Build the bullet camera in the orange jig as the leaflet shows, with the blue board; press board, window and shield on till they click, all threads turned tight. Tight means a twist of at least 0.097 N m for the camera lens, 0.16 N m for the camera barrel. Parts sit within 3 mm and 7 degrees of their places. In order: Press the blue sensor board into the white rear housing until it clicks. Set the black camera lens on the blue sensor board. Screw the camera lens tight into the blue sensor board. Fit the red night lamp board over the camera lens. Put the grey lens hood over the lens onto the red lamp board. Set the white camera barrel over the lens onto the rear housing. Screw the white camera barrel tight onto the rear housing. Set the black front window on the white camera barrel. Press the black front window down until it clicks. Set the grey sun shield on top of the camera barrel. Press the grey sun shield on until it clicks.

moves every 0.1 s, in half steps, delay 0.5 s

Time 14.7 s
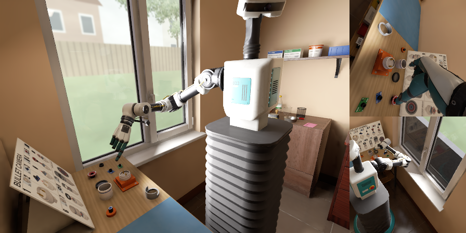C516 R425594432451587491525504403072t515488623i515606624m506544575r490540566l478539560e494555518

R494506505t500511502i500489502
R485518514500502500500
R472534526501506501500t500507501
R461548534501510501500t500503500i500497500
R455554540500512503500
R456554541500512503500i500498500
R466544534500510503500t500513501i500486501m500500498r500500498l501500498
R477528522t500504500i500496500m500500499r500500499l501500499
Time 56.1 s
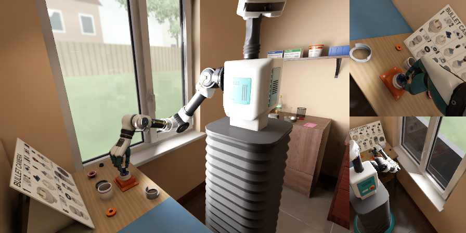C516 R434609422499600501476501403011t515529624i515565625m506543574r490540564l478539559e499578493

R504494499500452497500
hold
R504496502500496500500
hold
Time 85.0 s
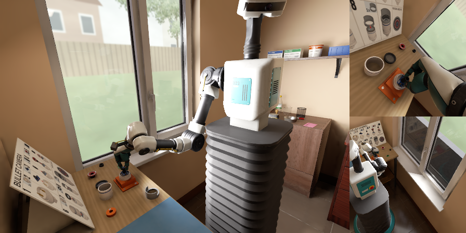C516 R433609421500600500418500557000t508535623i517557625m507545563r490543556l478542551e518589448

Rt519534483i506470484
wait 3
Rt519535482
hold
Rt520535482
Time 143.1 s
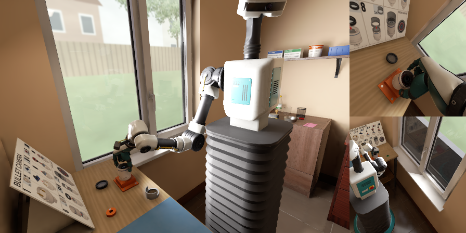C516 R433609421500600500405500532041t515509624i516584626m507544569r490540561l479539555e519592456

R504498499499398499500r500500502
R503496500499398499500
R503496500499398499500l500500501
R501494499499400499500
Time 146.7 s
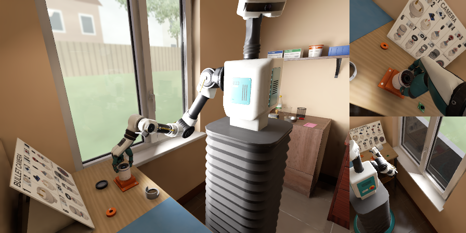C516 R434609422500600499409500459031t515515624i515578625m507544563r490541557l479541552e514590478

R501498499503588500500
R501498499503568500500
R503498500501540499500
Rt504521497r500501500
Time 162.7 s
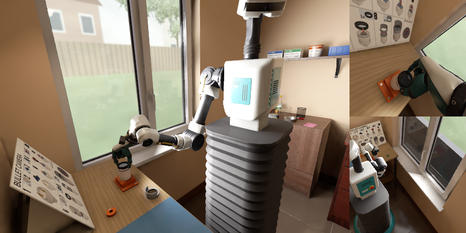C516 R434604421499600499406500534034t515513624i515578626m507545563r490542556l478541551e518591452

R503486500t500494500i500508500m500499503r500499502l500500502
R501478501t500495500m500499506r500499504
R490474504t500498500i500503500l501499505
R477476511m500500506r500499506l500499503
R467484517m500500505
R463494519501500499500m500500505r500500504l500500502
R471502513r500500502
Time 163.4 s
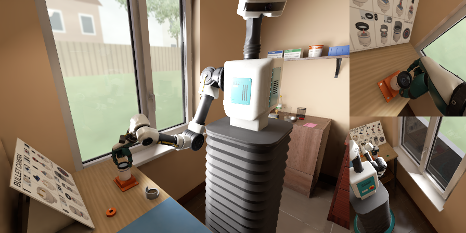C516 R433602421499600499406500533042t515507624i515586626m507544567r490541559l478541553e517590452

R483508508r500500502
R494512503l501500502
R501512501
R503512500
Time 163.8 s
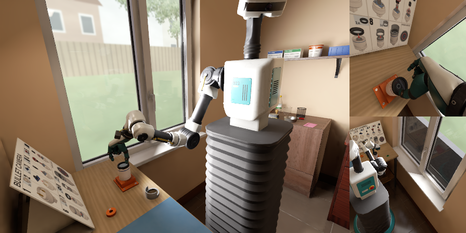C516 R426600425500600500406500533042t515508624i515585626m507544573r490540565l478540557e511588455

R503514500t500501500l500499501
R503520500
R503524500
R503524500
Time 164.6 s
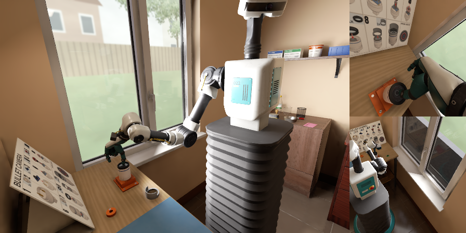C516 R424603426500600499406501533043t514507624i515585626m507544574r490540566l478539560e509587457

R504480499t501503500
R504480499t500501500
Rt500499500
hold
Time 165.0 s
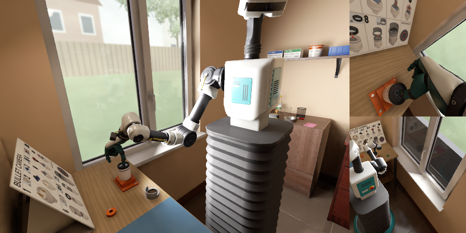C516 R424602426501600499406502533042t515508625i515585626m507544574r490540566l478539560e509587457

hold
hold
R514494492500498500500t499490500i500509500
R527490485500492500500
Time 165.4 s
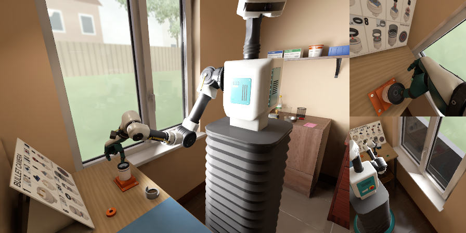C516 R424600426500600500406500533041t515509625i515585626m507544574r490540566l478539560e509587456

R536488480500482500500
R540490479500472500500
R542490477500466500500
R540492479500462500500
R537492478500462500500
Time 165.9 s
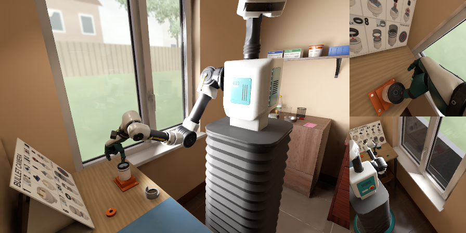C516 R426600425500600500405500532049t515503625i515591626m507544574r490540566l478539560e511588455

R539492480500460500500
R537492478500462500500t501500500
R537494478500462500500
R537496478499462499500
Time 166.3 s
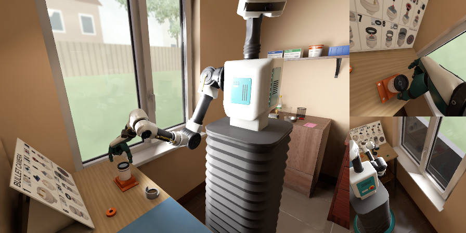C516 R434598420500600500400500509055t514499625i515594626m507544574r490540566l478539560e517591455

R539496480499460499500
R539496480500460500500
R539498480500462500500
R537498478500462500500
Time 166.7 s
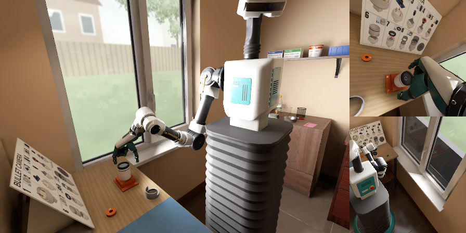C516 R441597416500600500401500484055t515499625i515594626m507544574r490540566l478539560e521592457

R537500478499462499500
R537502478499462499500
R537504478500462500500
R537506478500462500500
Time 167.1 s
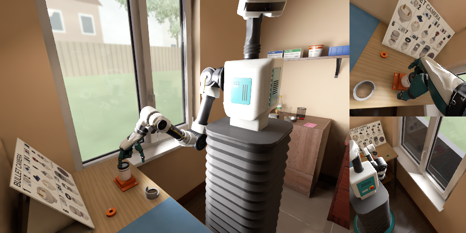C516 R450597411500600500411500454055t515499625i515594626m507544574r490540566l478539560e525594459

R536510480500462500500
R535512481499460499500
R535514481499460499500
R530522483500464500500
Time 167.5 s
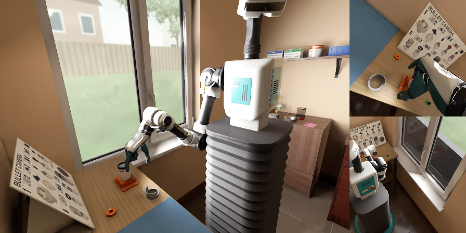C516 R456598407500600500425500434055t515499625i515594626m507544574r490540566l478539560e528595460

R529528484500466500500
R523534487500474500500
R516534491500484500500
R509526495
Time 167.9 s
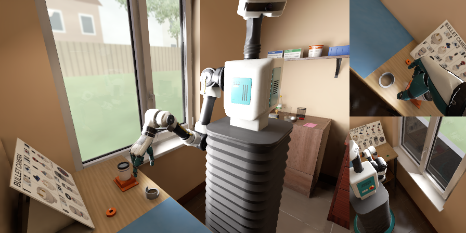C516 R463601403500600500447500415055t515499625i515594626m507544574r490540566l478539560e529595461

R504512499
R501502499
hold
hold
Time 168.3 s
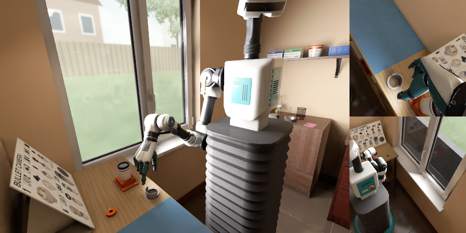C516 R468607400500600500467500406055t515499625i515594626m507544574r490540566l478539560e532596462

hold
hold
hold
hold
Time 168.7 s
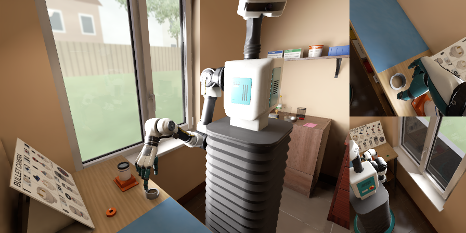C516 R469610400500600500468500405055t515499625i515594626m507544574r490540566l478539560e533596463

R501498499
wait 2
R501510499t500501500i501498500
R502524496t500508501i501492501m500500498r500500498l501501498
R503538497t500502500i500498500m499500500r500500499l501500500
R501542499t500509500i500491500m500499498r500500498l500500498
R501540499499500501500t500499500i500500499m500500501r500500501l500500501
R501534499t500496499i500505499m500500501
R501530499
R503528500
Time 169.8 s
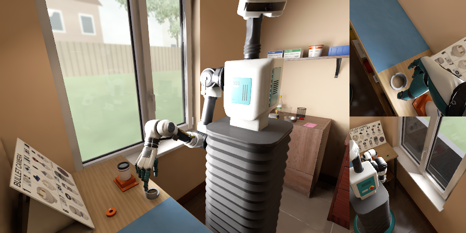C516 R469614400500600500468500405049t515503625i515589626m507544573r490540565l479539559e535596463

R501518499
R501508499
hold
hold
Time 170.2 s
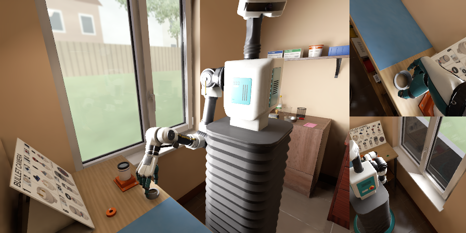C516 R469623400500600500468500405051t515501625i515592625m506544574r490540566l479539560e537597465

hold
Rt500506500i500493500
hold
Rt500506500i500493500
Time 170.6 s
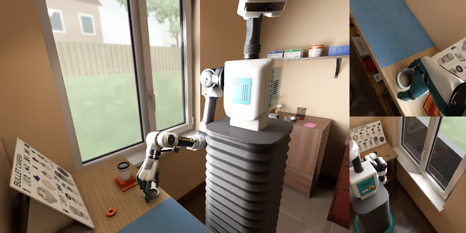C516 R469626400500600500468500405053t515500624i515593625m506544574r490540566l479539560e538597466

Rt500505500i500494500
Rt500505500i500494500
Rt500505500i500494500
Rt500504500i500495500
hold
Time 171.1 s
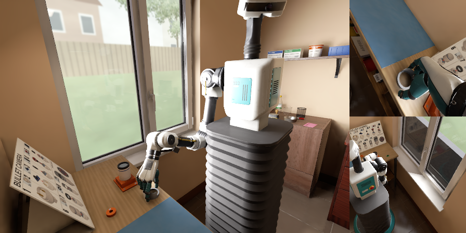C516 R469626400500600500468499405044t515506624i515586625m506544574r490540566l479539560e538597466

Rt500510500i501490500m500500498r500500498l500500498
Rt501517498i502484498m500500497r500500497l501500497
R501494499t501518498i502483498m500500497
R501484499t501519498i501482497m500500497r500500497l501501497
R497466500m500500497r500500497
R491444505m500500497l500500498
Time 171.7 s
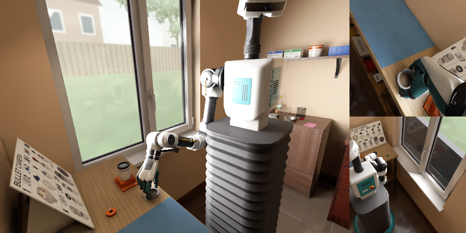C516 R469626400500600500468499405037t515510624i515580625m506544574r490540566l479539559e538597466

R478426512500504500500m500500497r500500497l500500498
R461416523500508500500
R445416532501508499500m500500497r500501497l500501498
R434422540501508499500
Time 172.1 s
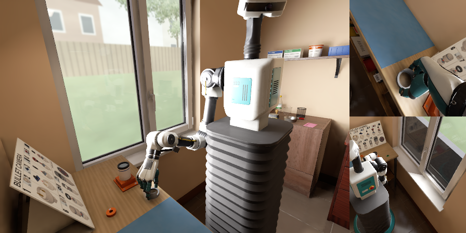C516 R469624400500600500468499405035t515511624i515579625m506544570r490540562l479540556e537597466

R425434546499508499500m500500497r500501498l500501498
R419446549499508499500
R418462550500508500500
R418478550500508500500m500501499r500501499
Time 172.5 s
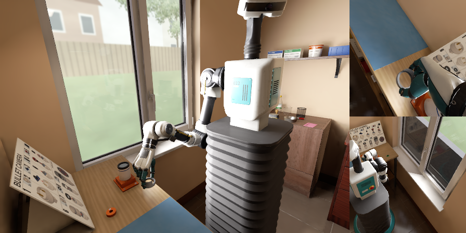C516 R462609403499600500464499407035t515511624i515579625m506544566r490540559l479540553e524594471

R434498540499506501500
R460516524499504501500
R483522511r499502499
R496514501
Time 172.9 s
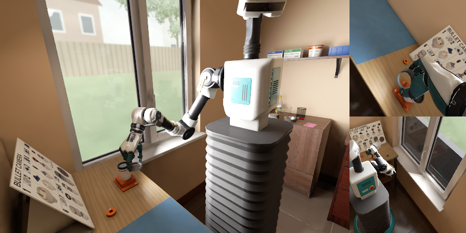C516 R446597413500600500459500409036t515511624i515579625m506544563r490541557l478541551e503582488

R501504499
hold
hold
hold
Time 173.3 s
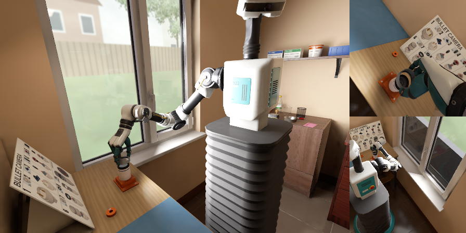C516 R434598421500600499456499410036t515511624i515579625m506545562r490542556l478541551e498576495

hold
hold
hold
hold
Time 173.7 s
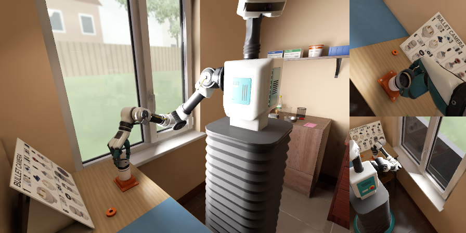C516 R434599421500600499456499410036t515511624i515579625m506545562r489543556l478541551e499576495

R501500499501498501500
R501502499501494501500
R501502499501492501500
R501504499
R503506500
R503506500
R501504499
R503506497
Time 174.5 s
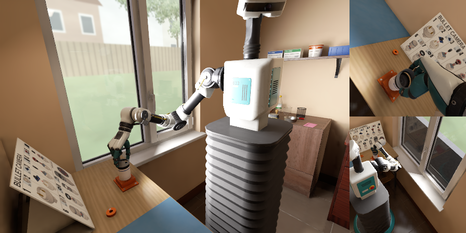C516 R433600421499600500459500409036t515511624i515579625m506545562r489543556l478541551e498577494

R501506499
R503504500
hold
R501500499
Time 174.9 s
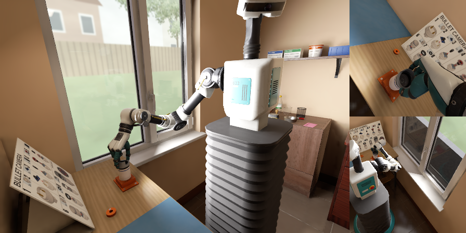C516 R433602421499600500459500409036t515511624i515579625m506545562r489543556l478541551e499577494

hold
hold
R501498499t500514499i502486499
R501496499t500505500i501495500
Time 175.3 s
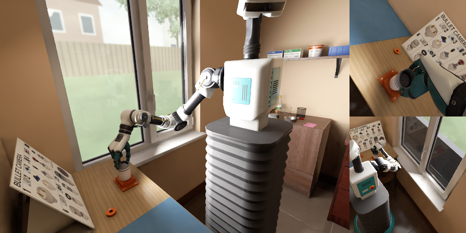C516 R433603421499600500459500409036t515511624i515579625m506545562r489543556l478541551e500578494

Rt500499500i500501500
R501494499499500501500t500497500i499503500
R503486500493502504500t500495500i499505500
R504478502487508507500t500494500i500508500m500499505r500498504l500500503
R504476504478512509500t500496500i501506500m500499506r500499503l500499503
R505480506474514513500t500499500i501503500m500500506r500498506l501498506
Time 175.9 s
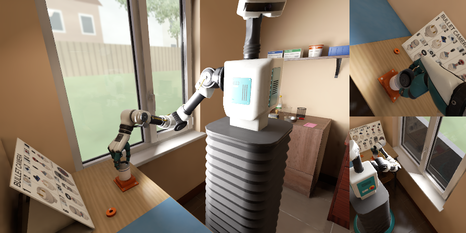C516 R433603421499600500459500409038t515510624i515580626m506545562r489543556l478541551e500578494

R505482506474514513500t500502500m500500506r500500504l501499503
R507482504477512511500m500500505r500500504l500500503
R504488502486508505500m500500504r500500502l500500502
Rm500500502r500500502
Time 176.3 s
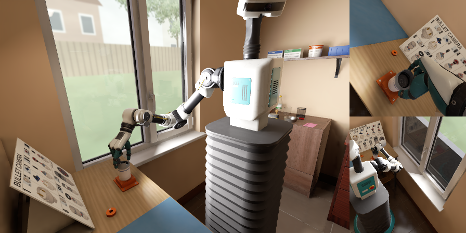C516 R433599421493599489454487412047t515504625i515588626m506544568r490542559l478541554e500574502

R500498497l501500501
Rr500499501l501500501
Rr500499501
Rt500511500i500489500r500499502l500499501
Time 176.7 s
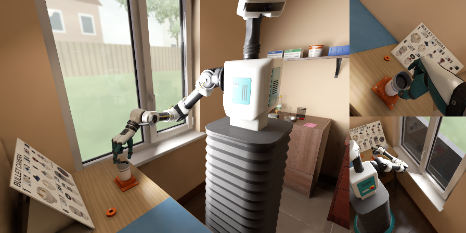C516 R434597422486596477449473418046t515505624i515588626m506544573r490542563l478540558e503568514

hold
Rt500510500i500490500
Rt500502500i500497500r500500499
Rt500507499i500492499m500500498r500500498l501501498
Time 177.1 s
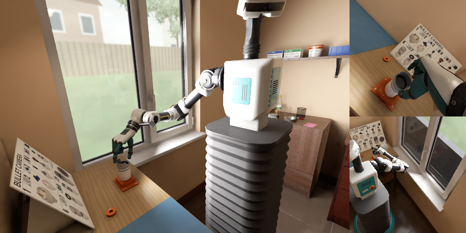C516 R434597422486596477449473418046t515505624i515588626m506544574r490541565l479540559e503568514

Rt500499500i500497500m500500501r501500500l501500500
Rt500506499i500492499m500500499r500500499l501500499
Rt500499500i500503500m500500501r500500501l500500501
Ri500503500
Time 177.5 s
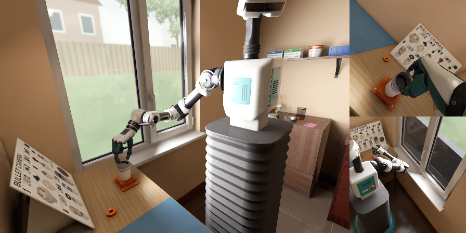C516 R434597422486596477449473418029t515517625i515577626m506544574r490540566l478539560e503568514

hold
hold
R503500497
hold
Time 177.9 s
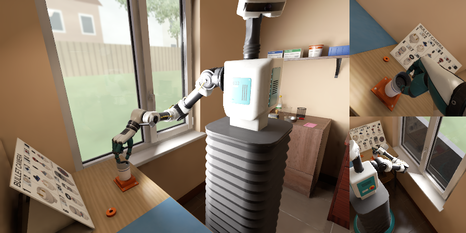C516 R434597422486596477449473418023t515520624i515572625m506544573r490540565l479539559e503568514

R501500499
R501500499
hold
hold
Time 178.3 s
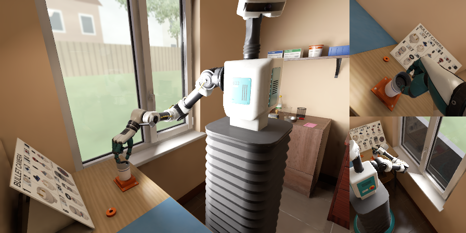C516 R434597422486596477449473418026t515519624i515575625m506544574r490540566l479539560e503569514

hold
R501502499
R501506499
R501508499
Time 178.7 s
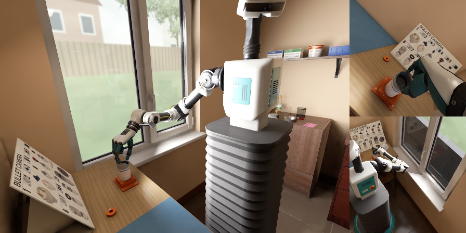C516 R434597422486596477449473418026t515519624i515575625m506544574r490540566l479539560e504569513

R501508499
R501514499
R501518499
R501524499501500499500
R499528499
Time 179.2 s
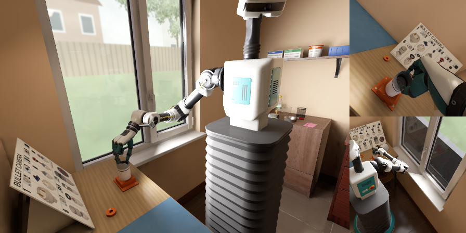C516 R434598422486596476449472418026t515519624i515575625m506544574r490540566l479539560e504570513

Rt501499501
hold
R499518499
R499510499
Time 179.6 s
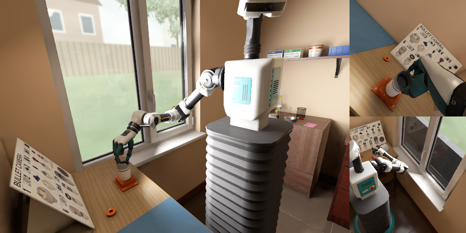C516 R434599422484596476450471419026t514519624i515576625m506544574r490540566l479539560e505570513

R499498499i500499501
R500490497
R503490497
hold
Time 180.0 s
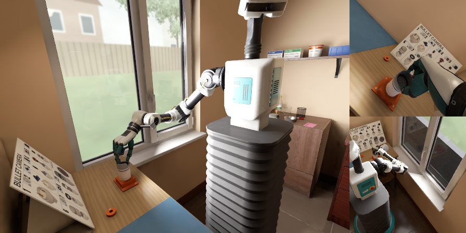C516 R434599422485596476450472418025t515519624i515576625m506544574r490540566l479539560e505571512

hold
hold
hold
R500486497t500490499i500510499
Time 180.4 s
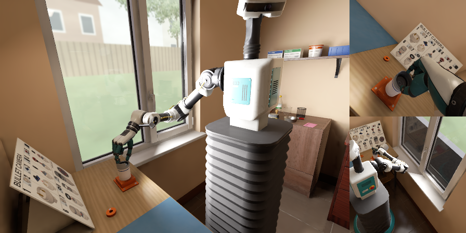C516 R434598422486596477449473418026t515518625i515575626m506544574r490540566l479539560e504569514

R500476497501500501500t500484499i500517499
R501464499503500509500t500486500
R504458499504502516500
R507454496506504524500i500502500
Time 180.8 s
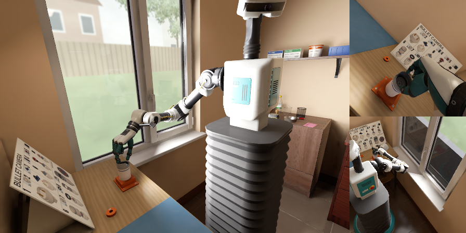C516 R434598422486596477449473418026t515518625i515575626m506544574r490540566l479539560e504569514

R507452496509504530500
R507454496509504533500
R507458496509504530500
R504466496508504523500
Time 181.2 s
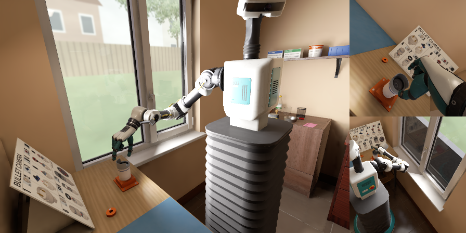C516 R434591422480596478450471418050t515502624i515591625m506544574r490540566l479539560e502566516

R503470497504502516500
R503480497
R500488497
R500494497
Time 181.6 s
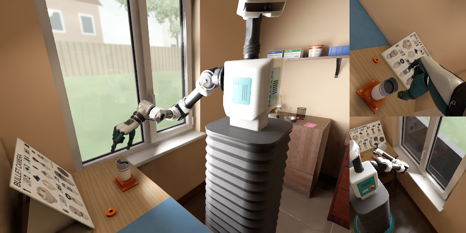C516 R434582422459590485455466418051t515502625i515592625m506544574r490540566l479539560e505570514

hold
hold
hold
hold
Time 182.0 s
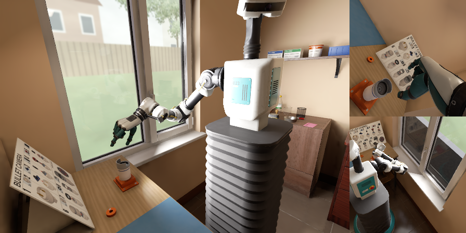C516 R434578422453587487456464418051t515502625i515592625m506544574r490540566l479539560e506571513

hold
hold
hold
hold
